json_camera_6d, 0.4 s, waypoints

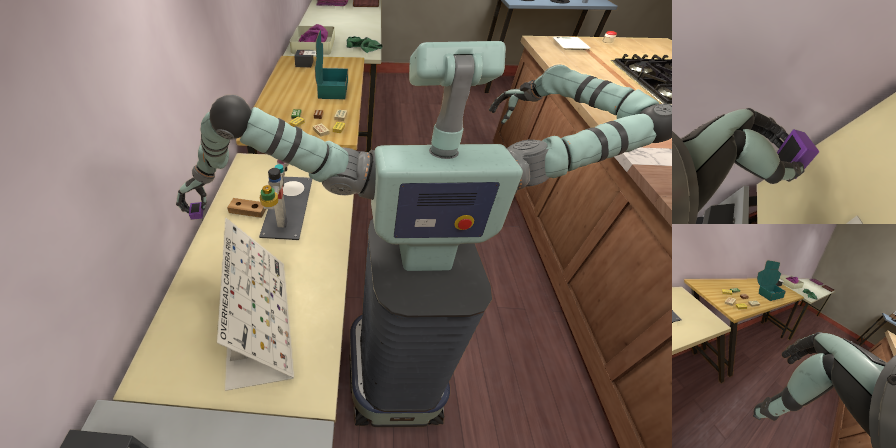R 551 -371 1218, -39 69 61, -13 -70 71, 71, tips 13 -3 105, 17 81 105, 3 81 105. L -448 -53 1144, 3 82 57, 99 -12 12, 32, tips 13 -18 104, 17 -63 105, 3 -63 105. Base. Camera 1762, -1 -71 -70
{"right": {"position": [0.551, -0.371, 1.218], "rotation": [-0.910, -0.194, -0.365, -0.135, -0.696, 0.705], "gripper": 0.071, "thumb": [0.013, -0.003, 0.105], "index": [0.017, 0.081, 0.105], "middle": [0.003, 0.081, 0.105]}, "left": {"position": [-0.448, -0.053, 1.144], "rotation": [-0.168, -0.557, 0.813, 0.985, -0.122, 0.120], "gripper": 0.032, "thumb": [0.013, -0.018, 0.104], "index": [0.017, -0.063, 0.105], "middle": [0.003, -0.063, 0.105]}, "base": [0.000, 0.000, 0.000]}

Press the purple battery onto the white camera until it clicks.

{"right": {"position": [0.551, -0.371, 1.218], "rotation": [-0.910, -0.195, -0.366, -0.135, -0.697, 0.705], "gripper": 0.072, "thumb": [0.013, -0.003, 0.104], "index": [0.017, 0.082, 0.105], "middle": [0.003, 0.082, 0.105]}, "left": {"position": [-0.408, -0.158, 1.125], "rotation": [0.252, -0.547, 0.798, 0.967, 0.171, -0.189], "gripper": 0.017, "thumb": [0.014, -0.037, 0.099], "index": [0.018, -0.050, 0.102], "middle": [0.003, -0.056, 0.104]}, "base": [0.000, 0.000, 0.000]}
